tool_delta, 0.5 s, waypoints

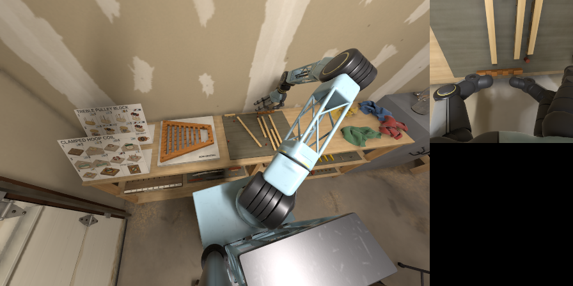R 446 824 860, -9 99 8, -100 -9 -4, 30, tips 0 -28 158, 30 124 157, 0 25 160, -30 124 157. Base. Head -16 57. Camera 929, 0 84 54, 100 0 0

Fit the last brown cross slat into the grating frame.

R462440541500499489499t500501500i500500500m500499500r500500500 B500500500
